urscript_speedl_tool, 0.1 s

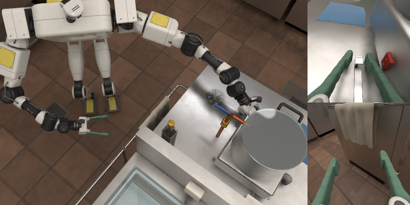R -253 1676 716, 94 31 13, 14 -1 -99, 105. L 625 1470 644, 63 50 -60, -69 0 -73, 32. Camera 2390, 2 88 47, 100 -2 0

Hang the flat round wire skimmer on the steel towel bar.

speedl(in_tool([0.000, 0.000, 0.000, 0.00, 0.00, 0.00]), a=5) # right
rq_move(38) # right
speedl(in_tool([0.000, 0.000, 0.000, 0.00, 0.00, 0.00]), a=5) # left
rq_move(189) # left
